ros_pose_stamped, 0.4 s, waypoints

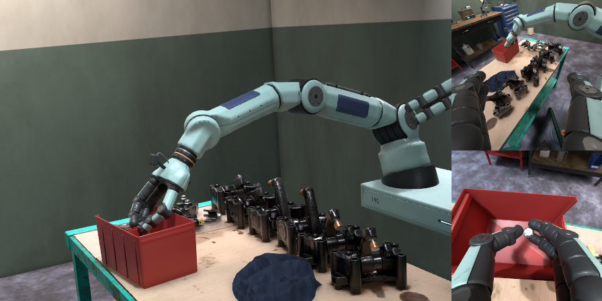R 975 -87 109, 69 11 -72, 15 -99 -1, 9, tips 0 -18 176, 15 12 178, -15 15 178. L 422 282 355, 57 -67 -47, -78 -62 -5, 152, tips 0 92 177, 15 -91 178, -15 -91 178. Camera 1452 1361 578, -43 -88 -20, -89 46 -8
right_pose: {position: {x: 0.9751, y: -0.0865, z: 0.1093}, orientation: {x: -0.924, y: -0.067, z: -0.375, w: 0.032}}
right_gripper: {position: 0.0087}
right_thumb: {thumb_x: 0.0000, thumb_y: -0.0179, thumb_z: 0.1760}
right_index: {index_x: 0.0152, index_y: 0.0120, index_z: 0.1782}
right_middle: {middle_x: -0.0152, middle_y: 0.0146, middle_z: 0.1783}
left_pose: {position: {x: 0.4218, y: 0.2819, z: 0.3551}, orientation: {x: 0.767, y: -0.384, z: 0.472, w: 0.203}}
left_gripper: {position: 0.1523}
left_thumb: {thumb_x: 0.0000, thumb_y: 0.0921, thumb_z: 0.1765}
left_index: {index_x: 0.0152, index_y: -0.0906, index_z: 0.1780}
left_middle: {middle_x: -0.0152, middle_y: -0.0906, middle_z: 0.1780}

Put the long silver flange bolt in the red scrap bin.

right_pose: {position: {x: 0.9751, y: -0.0866, z: 0.1093}, orientation: {x: -0.924, y: -0.067, z: -0.375, w: 0.032}}
right_gripper: {position: 0.0347}
right_thumb: {thumb_x: 0.0000, thumb_y: -0.0287, thumb_z: 0.1760}
right_index: {index_x: 0.0152, index_y: 0.0278, index_z: 0.1771}
right_middle: {middle_x: -0.0152, middle_y: 0.0272, middle_z: 0.1773}
left_pose: {position: {x: 0.4218, y: 0.2818, z: 0.3551}, orientation: {x: 0.767, y: -0.384, z: 0.472, w: 0.203}}
